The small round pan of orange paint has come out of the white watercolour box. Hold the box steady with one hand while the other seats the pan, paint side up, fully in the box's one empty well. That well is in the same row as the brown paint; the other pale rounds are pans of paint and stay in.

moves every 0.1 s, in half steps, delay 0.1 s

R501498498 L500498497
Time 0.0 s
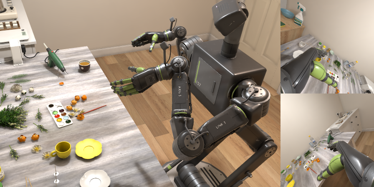C536 R515685606441538429422497563096t515488623i521606624m504606625r487607622l472604602e586735599 L494659493422533553552486584096t515512623i521394624m504394625r487393622l472396602e552681426

R500504497 L500504497
R500518497e500518497 L501518498e500520500
R500534497e500536500 L501536498e500536500
R501542498e500544503 L500544497e500544500
R501536498e499540507 L500536497e499540502
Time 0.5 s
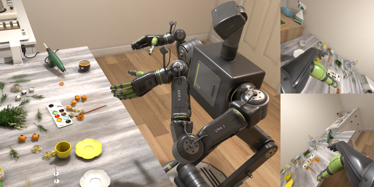C536 R515690606441538429422497563096t515488623i521606624m504606625r487607622l472604602e586739598 L494665493422533553552486584096t515512623i521394624m504394625r487393622l472396602e553685426

R501522498e498528509 L501524498e499528502
hold
hold
hold
R500500497
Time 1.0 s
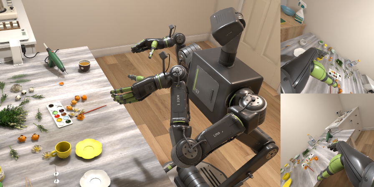C536 R515694606441538429422497563096t515488623i521606624m504606625r487607622l472604602e586745599 L494669493422533553552486584096t515512623i521394624m504394625r487393622l472396602e552691426

L500500497
Lt502499500i500498499
Lt527482502i501494497m500494499r500498500
Lt554452492i503477487m500480496r499489496l498497498
Lt557424473i505467478m500466488r497475488l495493495
Lt527410455i505466474m500466484r496471483l491486488
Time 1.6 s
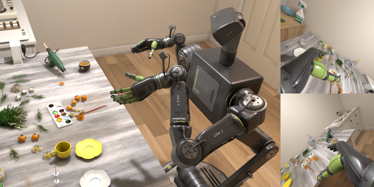C536 R515694606441538429422497563096t515488623i521606624m504606625r487607622l472604602e586745599 L494669493422533553552486584093t542496625i522390622m504387624r487390621l472395602e552691426

Lt491426457i503478480m501477485l490485486
Li501491490r498489491l493487488
Lt487486492i500500499m500495495r499496496l496494494
Lt494502503i495517514m499513509r500503502
Lt494517511i491545526m499559519r501534517l501515510
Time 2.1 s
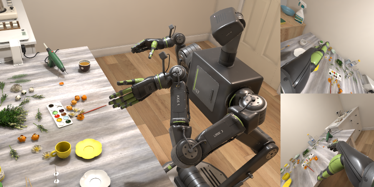C536 R515694606441538429422497563096t515488623i521606624m504606625r487607622l472604602e586745599 L494669493422533553552486584028t561399575i526360601m505351607r483360603l461380589e552691426

Lt484531513i491575522m501596494r504581507l508554514
Lt474542505i496571509m502587461r507593468l515577488
Lt469541495i500545500m502548453r506564448l514563461
Lt477529493i501515497m501513472r503522456l512528458
Lt487514494i500504499l505504477
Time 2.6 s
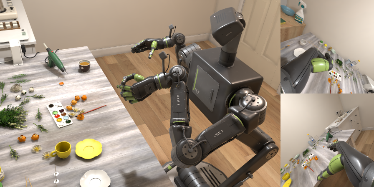C536 R515694606441538429422497563096t515488623i521606624m504606625r487607622l472604602e586745599 L494669493422533553552486584000t535440586i517445627m505455586r490458584l473457583e552691426

Lt495504497m500500495r500500495l501500493
Lt498502499i500504499
Ri498500500m500487500r500495501 Li500504499l500500499
Ri496500500m500461491r500472499l501485506
Ri495500500m501443468r501440477l505454502
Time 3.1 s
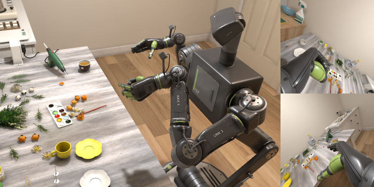C536 R515694606441538429422497563096t515488623i521606624m504604625r487606622l472604602e586745599 L494669493422533553552486584000t522455581i517450625m506456575r490460566l478461560e552691426

Rm502453453r502441452l507436478 Li500501500
Ri498500500m502476459r504465447l506452454
Rm501494478r502491466
Rr500500488l501499476
Rr500500497
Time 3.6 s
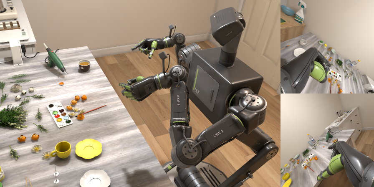C536 R515694606441538429422497563072t515488623i516605624m506544576r490540569l478538567e586745599 L494669493422533553552486584000t521456581i517453624m506456575r490460566l478461560e552691426

R490500497503498500500t500509501i499491501 L493502499
R468502495508496496500t500512501i499489501r500500499 L476506504494504501500
R439502492516494493500t500513501i500487501 L457514509490508500500
R413506490524492489500t500510497i500487491 L438522514486512499500
R398510487528490487500t500511491i500487486 L425530517483514499500e496496505
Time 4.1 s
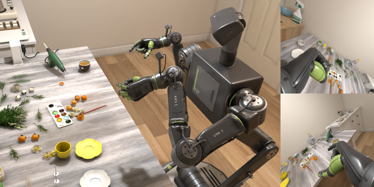C536 R509695606444544430421495560055t515499624i515594625m506544575r490540566l478539560e583743604 L489670494423535554554489583000t521456581i517453624m506456575r490460566l478461560e552691426

R392512485530488485500t501513483i501488483 L424534518480514499500
R392512485531488487500t500510485i500497492 L428538516480514502500
R392514485530488488500t500504492i501496496 L431542516482516501500
R393518486530490488500t499501500i500499500l500500499 L432546515482516501500
R393520486530490488500t500506500i501493497m500500498r500500498l501501498 L433548516480514499500e488496518
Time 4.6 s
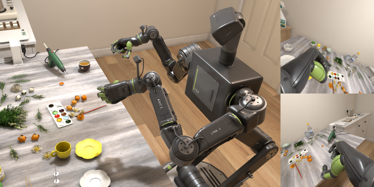C536 R481700603459568439413491549031t516515608i516579609m506544575r490540566l478539560e567731621 L470681500431545557565503576000t521456581i517453624m506456575r490460566l478461560e551691429

R393522486530490488500t500502499i500500499m500500499r500500499l500500499 L436552516480514499500e487498523
R396526486530488488500t501508496i501494497m500500498r500500498l500500499 L441554516482514501500e487500526
R396528486530488488500t501499498i500502500m500500501r500500501l500500501 L443558516482514501500e487502528
R399530485530490488500t500498499 L445560515482514501500e487506533
R405530488529490490500 L452558512482514501500e487504533
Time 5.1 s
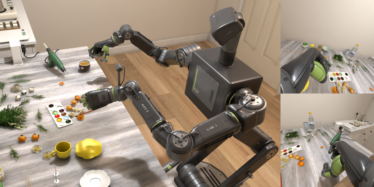C536 R453708600475586456407491535022t516521606i517573606m506544573r490540565l478539559e548712633 L453696505439555556574516565000t521456581i517453624m506456575r490460566l478461560e547691435

R422530491523492490500e438428501 L463552511484512500500
R436526497519494492500e441466481 L471542507486510502500
R441528496518494494500e439498464 L474542507487508500500
R435532494521492493500e431526439 L473548509487510500500e486496530
R428542488523490490500e422534422 L470556509484512500500e487496536
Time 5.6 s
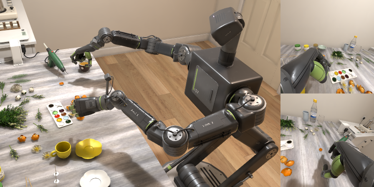C536 R432718599487596475404494526027t516517606i516576607m506544574r490540566l478539560e531696631 L442710508445563554581525554000t521456581i517453624m506456575r490460566l478461560e545692442

R423554484526490490500 L468562508484512500500e488504544
R423562484527488488500 L470570509483512499500e490512554
R434564486523490490500 L477568507484510500500e493514553
R449560490518494494500 L483560505489508501500
R467548494511496499500 L490544502494504501500
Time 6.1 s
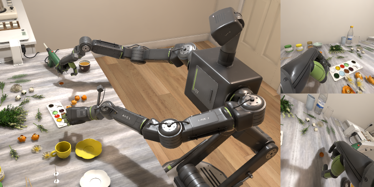C536 R413733597499600496401500515027t516517606i516576607m506544574r490540566l478539560e511701609 L433728510451571550586531541000t521456581i517453624m506456575r490460566l478461560e542693454

R479534494504498501500 L496530502
R490520497 L500516500
hold
hold
hold
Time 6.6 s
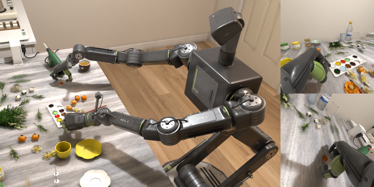C536 R407742596500600500401500514027t516517606i516576607m506544574r490540566l478539560e507701602 L431736511451572549587532538000t521456581i517453624m506456575r490460566l478461560e542697460

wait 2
R504496498
R505492497 L504494498
hold
L504494498
hold
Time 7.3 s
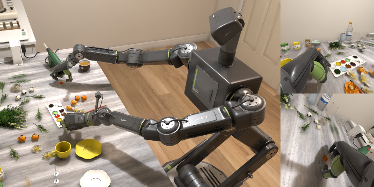C536 R407741596500600500401500514027t516517606i516576607m506544574r490540566l478539560e507701602 L431736511451572549587532538000t521456581i517453624m506456575r490460566l478461560e542696459

hold
R503498500
R500500500
R498504499
R498506499
R498508499
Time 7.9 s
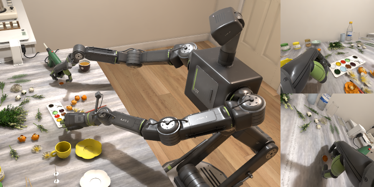C536 R407742596500600500401500514027t516517606i516576607m506544574r490540566l478539560e507701601 L431736510451572549587532538000t521456581i517453624m506456575r490460566l478461560e542696459

R500508500
R503508500
R503508500
R504508498
R504508498
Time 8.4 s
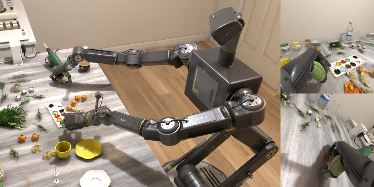C536 R406745596500600500401500514027t516517606i516576607m506544574r490540566l478539560e506702600 L431736511451572549587532538000t521456581i517453624m506456575r490460566l478461560e542696459

R503508500
R503506500
R503506497
R503496500
R503496500i500501501
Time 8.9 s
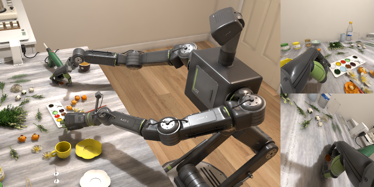C536 R406747596500600500401500514027t516517606i516576607m506544574r490540566l478539560e506702600 L431736510451572549587532538000t521456581i517453624m506456575r490460566l478461560e542696459

hold
hold
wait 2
Rt501505500i500495500
hold
R504498498i500495500
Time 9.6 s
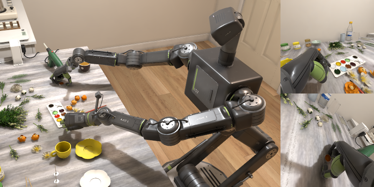C536 R406747596500600500401500514027t516518606i516576608m506544574r490540566l478539560e506702600 L431736510451572549587532538000t521456581i517453624m506456575r490460566l478461560e542696459

Ri500495500
Rt500501500i500495500
Rt500501500i500495500
Rt500496500i501495500
Ri501495500
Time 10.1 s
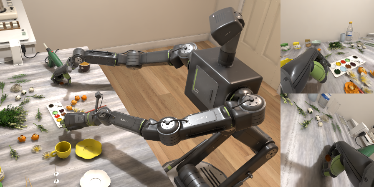C536 R406747596500600500401500514018t517523606i517568607m506544574r490540566l478539560e507703600 L431736510451572549587532538000t521456581i517453624m506456575r490460566l478461560e542696459

Ri501495500
Ri500495500
Ri500496500
Ri500496500
Ri501496500
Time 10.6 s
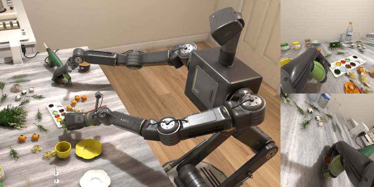C536 R406747596500600500401500514018t517519606i518561607m506544574r490540566l478539560e507703600 L431736511451572549587532538000t521456581i517453624m506456575r490460566l478461560e542696459

Ri501495500
Rt500501500i500499500
Rt500504499i500499499m500500499r500500499l500500499
Rt500505499i500498498m500500497r500500497l501500497
Rt500505499i500497498
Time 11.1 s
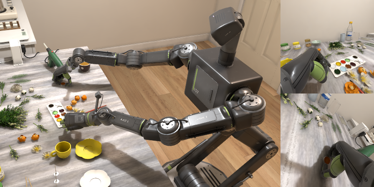C536 R406747596500600500401500514017t517519607i519558608m506544574r490540566l478539560e507702600 L431736510451572549587532538000t521456581i517453624m506456575r490460566l478461560e542696459

Ri501496498m500500497r500500497
Ri501495498m500500497r500500497l501500498
Rm500500497l500500498
L503498500
R501492498m500500497r500501497l500500498 L502500504
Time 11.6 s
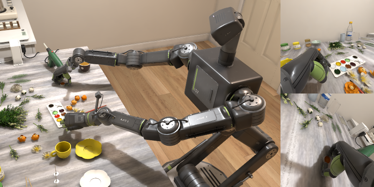C536 R406747596500600500401500514015t517522607i518560608m506544569r490540561l479539556e507703600 L431736511451572549587532538000t521456581i517453624m506456575r490460566l478461560e542696459

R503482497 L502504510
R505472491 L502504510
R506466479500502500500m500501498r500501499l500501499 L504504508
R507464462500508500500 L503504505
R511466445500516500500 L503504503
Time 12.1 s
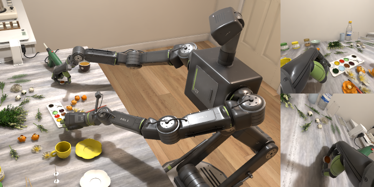C536 R406743594500600500401500514015t517522607i518560608m506544566r490541559l479539554e506702600 L431737513451572549587532538000t521456581i517453624m506456575r490460566l478461560e542697462

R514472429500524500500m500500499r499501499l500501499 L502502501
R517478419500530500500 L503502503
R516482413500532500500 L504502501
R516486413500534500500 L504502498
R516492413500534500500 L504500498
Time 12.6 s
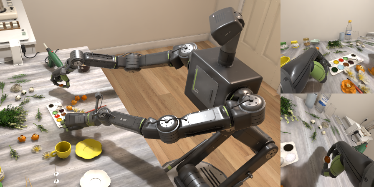C536 R410737575500600500407500536015t517522607i518560608m506545564r490542557l478541552e504704592 L431739513451572549587532538000t521456581i517453624m506456575r490460566l478461560e542698464

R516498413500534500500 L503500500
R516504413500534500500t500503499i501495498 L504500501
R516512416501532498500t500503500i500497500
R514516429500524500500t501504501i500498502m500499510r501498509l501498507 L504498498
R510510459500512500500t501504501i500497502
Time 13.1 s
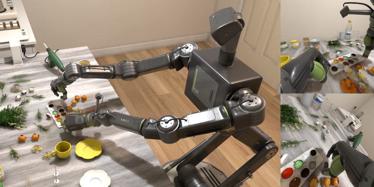C536 R413737552500600500423500563009t517525606i519554606m506545564r490542557l478541552e500704573 L431740513451572549587532538000t521456581i517453624m506456575r490460566l478461560e542698464

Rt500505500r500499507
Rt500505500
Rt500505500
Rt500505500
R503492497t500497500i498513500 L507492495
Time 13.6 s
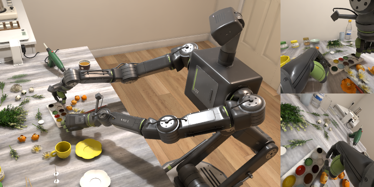C536 R414739547500600500426500567000t517532607i519551608m506543574r490540566l479539559e500703568 L431740514451572549587532538000t521456581i517453624m506456575r490460566l478461560e542698464

R501480496t499485500i497522500 L518474487
R499466489499496502500t498485501 L529454477504500498500
R493458474496484502500t498489501i498514499 L539442464513498487500
R489458463493474502500t498495499 L548438459522496476500
R484462459492470504500t500497499 L552436457526494474500e512454418
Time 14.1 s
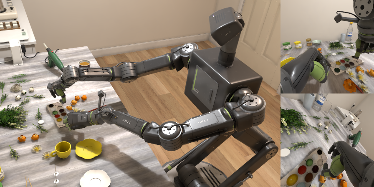C536 R413734544500600499423501564023t516520607i516573608m506544574r490540566l479539559e499701567 L436732509453572551587527541000t521456581i517453624m506456575r490460566l478461560e543696451

R482466455492468504500 L555438457527494473500
R482472452492468504500 L555440457525496472500
R480474451492468504500 L555442454525496472500
R480478451492468504500 L555442454527496473500
R480478448491468505500 L556444453527496473500e532472441
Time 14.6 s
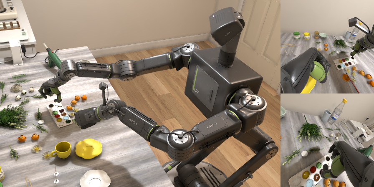C536 R408726532499600491408502539028t516517607i516576607m506544574r490540566l479539559e497696563 L450716498468568565587495548000t521456581i517453624m506456575r490460566l478461560e549686430

R480482448491468505500 L556444453527494473500e534472445
R480484451492468504500 L555446454527494473500e534478451
R484486456492472504500 L548452459524496476500e528482461
R489492463495478503500 L540462466519498479500
R490494474495484503500 L530470475514498486500
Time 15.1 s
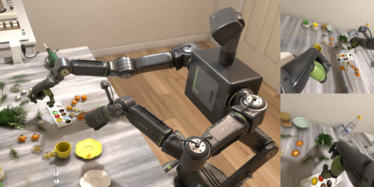C536 R402722518500599483401501510028t516517607i516576607m506544574r490540566l479539559e496687556 L465702486479558579580464548000t521456581i517453624m506456575r490460566l478461560e557679416

R495496483496490502500 L520480485508498491500
R501498493499496502500 L511490493504500495500
R504498498
hold
hold
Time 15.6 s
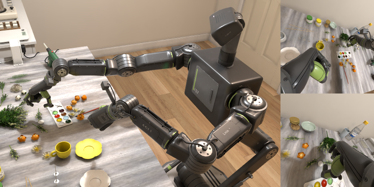C536 R400721514500598481400500502028t516517607i516576607m506544574r490540566l479539559e496682551 L469698482482553583576455546000t521456581i517453624m506456575r490460566l478461560e560678413

hold
hold
R506498502 L502500501
hold
R506498502
hold
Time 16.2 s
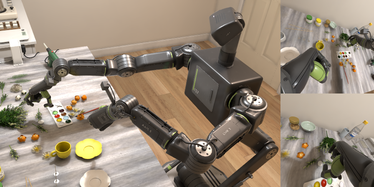C536 R400722514500598481400500502028t516517607i516576607m506544574r490540566l479539559e496683552 L469698483482553583576454546000t521456581i517453624m506456575r490460566l478461560e560678413

hold
hold
Lt500500504i499494502
Lt499503521i498478504
Lt496523540i497462504
Lt495547538i499453499
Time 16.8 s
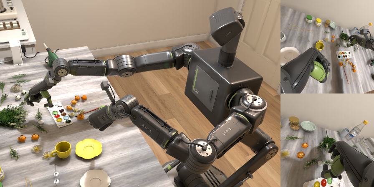C536 R400722515500598481400500502028t516517607i516576607m506544574r490540566l479539559e496683552 L469698483482553583576455546000t521456593i516442627m506456575r490460566l478461560e560678413

Lt496549522l501500500
Lt497536505i500475495
Lt499517498i500486496
Lt499507499
Lt500503499
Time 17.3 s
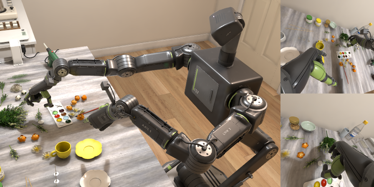C536 R400722515500598481400500502028t516517607i516576607m506544574r490540566l479539559e496683552 L469698483482553583576455546068t515510623i515398625m506456575r490460566l479461560e560678413

hold
hold
R506502499e500502497 L503504500e499508502
R504516501e500516497 L503518500e499520502
R504534501e500532497 L503534500e499536502
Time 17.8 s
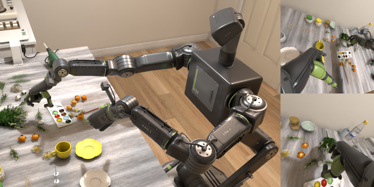C536 R400722514500598481400500502028t516517607i516576607m506544574r490540566l479539559e496683552 L469699483482553583576455546070t515513623i515398625m506456575r490460566l479461560e560679413

R504546501e500542497 L501546498e499546502
R504548501e500544497 L500550500e499550502
R504544501e500540497 L503546500e499546502
R503536500e501534496 L503536500e499540502
R504532501e500534497 L503534500e499538502
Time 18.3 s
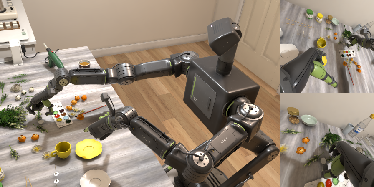C536 R400735514500598481400500502028t516517607i516576607m506544574r490540566l479539559e496694553 L469712483482553583576454546070t515512623i515398625m506456575r490460566l479461560e560690413

R506530499e500532497 L503530500e499536502
R504520501e500526497 L502520501e499528502
Re498512496 Le496514502
hold
hold
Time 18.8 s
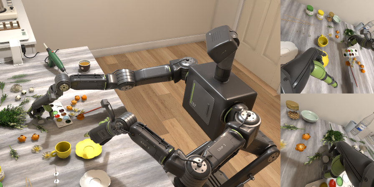C536 R400741514500598481400500502028t516517607i516576607m506544574r490540566l479539559e496702552 L469718483482553583576455546070t515512623i515398625m506456575r490460566l479461560e560698413

hold
L503500500
hold
hold
hold
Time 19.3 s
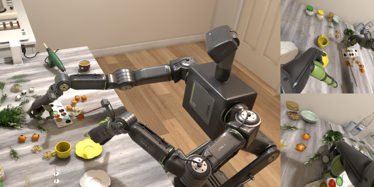C536 R400741515500598481400500502028t516517607i516576607m506544574r490540566l479539559e496702553 L469718483482553583576455546070t515512623i515398625m506456575r490460566l479461560e560697413

hold
hold
hold
hold
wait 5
R503498500
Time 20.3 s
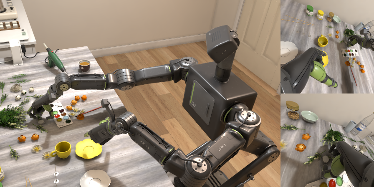C536 R400741515500598481400500502028t516517607i516576607m506544574r490540566l479539559e496702553 L469718483482553583576455546070t515512623i515398625m506456575r490460566l479461560e560697413

R503504500
R503506500
R502510501
R502508501
R503508500
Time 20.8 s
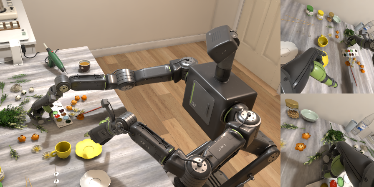C536 R400743515500598481400500502028t516517607i516576607m506544574r490540566l479539559e496702552 L469718483482553583576455546070t515512623i515398625m506456575r490460566l479461560e560697413

R504508501
R504510501
R503508503
R504508501
R504508501
